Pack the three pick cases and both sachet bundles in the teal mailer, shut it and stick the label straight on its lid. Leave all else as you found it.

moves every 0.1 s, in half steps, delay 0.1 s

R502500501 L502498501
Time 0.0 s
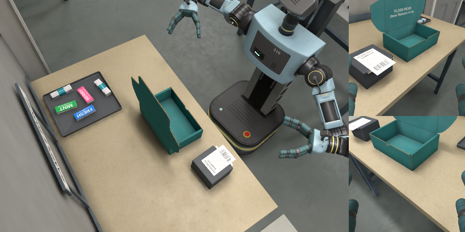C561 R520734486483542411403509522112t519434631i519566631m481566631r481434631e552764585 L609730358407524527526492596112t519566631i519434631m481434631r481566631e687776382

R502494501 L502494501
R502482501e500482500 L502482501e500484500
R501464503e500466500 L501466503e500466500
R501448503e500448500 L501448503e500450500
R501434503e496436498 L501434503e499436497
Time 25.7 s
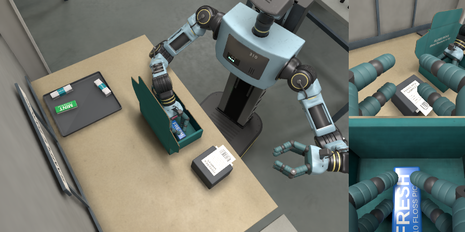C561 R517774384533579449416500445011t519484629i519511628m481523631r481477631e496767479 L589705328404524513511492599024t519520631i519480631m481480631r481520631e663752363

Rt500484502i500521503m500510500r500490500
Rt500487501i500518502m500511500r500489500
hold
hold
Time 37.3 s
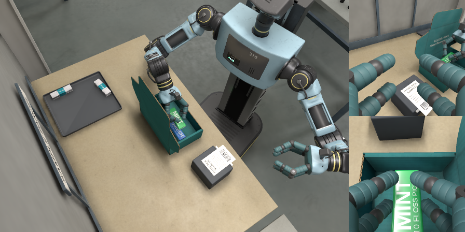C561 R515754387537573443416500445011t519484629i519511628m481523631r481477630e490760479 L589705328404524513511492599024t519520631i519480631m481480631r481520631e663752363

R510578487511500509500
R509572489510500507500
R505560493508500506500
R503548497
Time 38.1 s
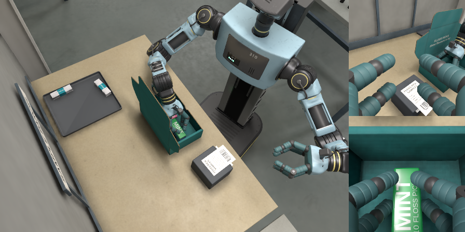C561 R516772384533580450416500445013t519483629i519512628m481523631r481477630e493764479 L589705328404524513511492599024t519520631i519480631m481480631r481520631e663752363

Rm500511501r500489501
Ri500511501
R499498502t500497500m500504500
hold
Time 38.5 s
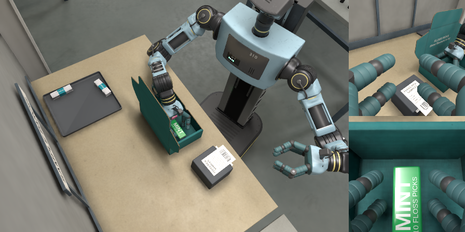C561 R517773384533580450416500445048t519467631i519532631m481533631r481467631e493765480 L589705328404524513511492599024t519520631i519480631m481480631r481520631e663752363

hold
hold
R498468504498500499500
R497434507496500498500t500494500i500506500m500506500r500494500
R493396516489502495500t500482500i500518500m500518500r500482500
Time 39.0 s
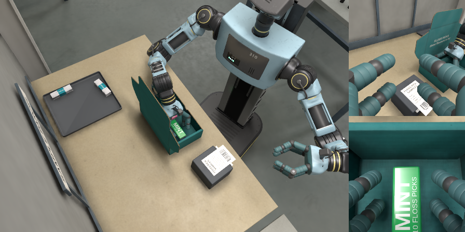C561 R516772384533580450416500445051t519466631i519534631m481534631r481466631e493764479 L589705328404524513511492599024t519520631i519480631m481480631r481520631e663752363

R488376527482508492500t500477500i500524500m500523500r500477500
R488388543480526500500
R486414562483546508500
R477450591493560510500
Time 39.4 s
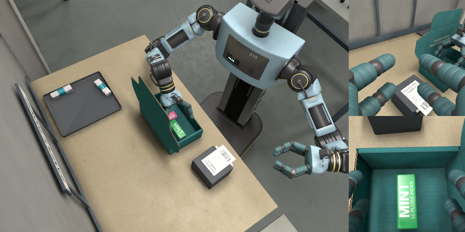C561 R515758386534576444415499447088t519447631i519551632m481551631r481448632e490760480 L589705328404524513511492599024t519520631i519480631m481480631r481520631e663752363

R462478615501564503500
R444496631507560494500
R429504635511556490500
R417510634513552486500
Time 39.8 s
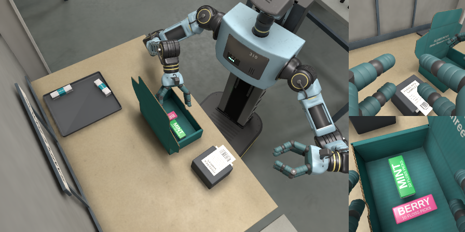C561 R510749400512574434403494476100t519442631i519558631m481557631r481442631e487760493 L589705328404524513511492599024t519520631i519480631m481480631r481520631e663752363

R408514628513550486500
R399518619512550488500e525494621
R392522610509552491500
R381528596507552494500
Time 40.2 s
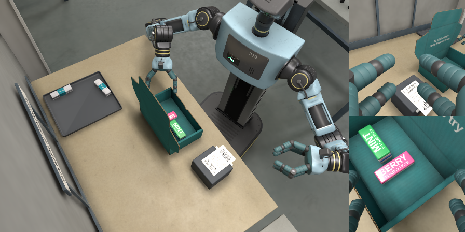C561 R495751422498577437400503507100t519442631i519558631m481557631r481442631e489759514 L588705328404524513511492599024t519520631i519480631m481480631r481520631e663752363

R373534584505554498500
R363536568505552502500
R358536553504552506500
R351534539504550506500
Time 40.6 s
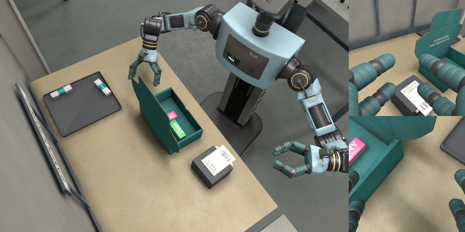C561 R478755434485579440405505531100t519442631i519558631m481558631r481442631e495761525 L588705328404524513511492599024t519520631i519480631m481480631r481520631e663752363

R348530527501548507500
R345524519502546505500
R346518513502542505500
R358514509502538505500
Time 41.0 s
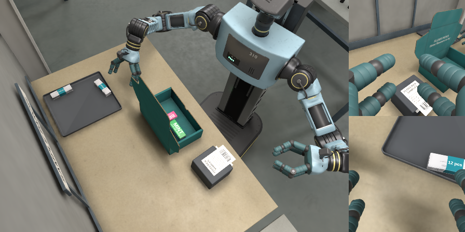C561 R455759440468579448416503555100t519442631i519558631m481558631r481442631e495760526 L588705328404524513511492599024t519520631i519480631m481480631r481520631e663752363

R379512508502534505500
R418508507
R456504507501514503500
hold
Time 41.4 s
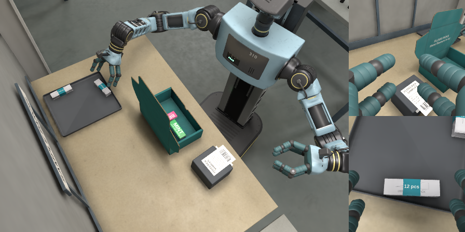C561 R433762441457579456429501570100t519442631i519558631m481558631r481442631e490756522 L588705328404524513511492599024t519520631i519480631m481480631r481520631e663752363

hold
hold
hold
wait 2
R500500500
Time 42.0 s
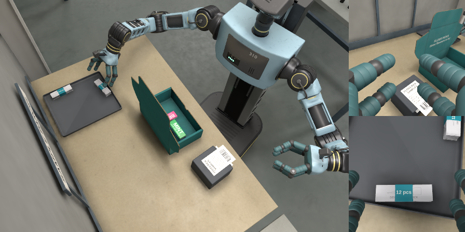C561 R429762442455579458432500573100t519442631i519558631m481558631r481442631e490756521 L588705328404524513511492599024t519520631i519480631m481480631r481520631e663752363

R500502500
hold
R502500501
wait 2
R493522495
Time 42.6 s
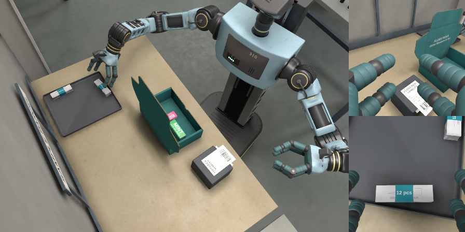C561 R429762441455579458432500573100t519442631i519558631m481558631r481442631e490756521 L588705328404524513511492599024t519520631i519480631m481480631r481520631e663752363

R488546488
R486560487
R488560488
R492556492
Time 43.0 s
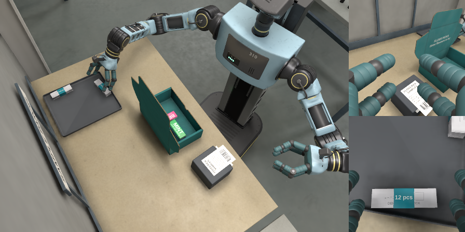C561 R428769440455579458432500573100t519442631i519558631m481558631r481442631e491758520 L588705328404524513511492599024t519520631i519480631m481480631r481520631e663752363

R495550496t500506500i500495500m500494500r500505500
R498536499t500512500i500489500m500488500r500511500
R498520499t500512500i500489500m500488500r500511500
R500510500t500505500i500490500m500501500r500498500
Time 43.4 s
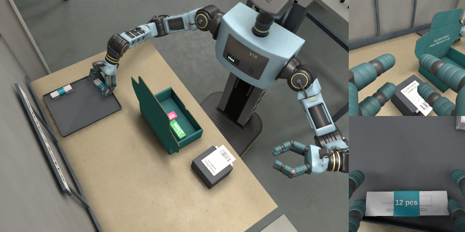C561 R427776439455579458432500573085t519450631i519552631m481553631r481446631e492761520 L588705328404524513511492599024t519520631i519480631m481480631r481520631e663752363

R500506500t500504500i500496499r500498500
R498504499t500501500i500501500m500498501r500502500
R498502499t500504500i500496500m500491501r500509501
R500500500t500507500i500490500m500484501r500514501
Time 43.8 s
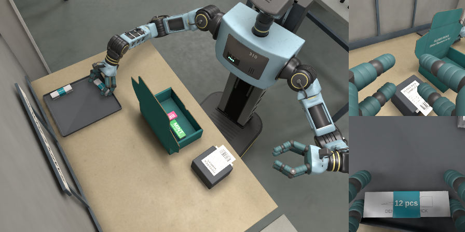C561 R426777438455579458432500573075t519455631i519547631m481554631r481446631e493761520 L588705328404524513511492599024t519520631i519480631m481480631r481520631e663752363

R500498500t500509500i500486500m500481501r500517501
R500496500t500507500
R501490503t500495500i500505500m500492500r500509500
R501466503m500491500r500510500
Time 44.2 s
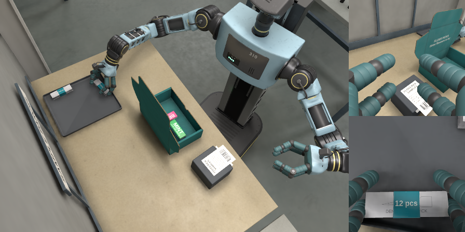C561 R426777438455579458432500573056t519463631i519535631m481551631r481448631e493761519 L588705328404524513511492599024t519520631i519480631m481480631r481520631e663752363

R503440503499498502500m500490500r500511500
R515432505494490508500m500489500r500512500
R534440506486480516500m500488500r500513500
R571464512484472521500m500487500r500514500
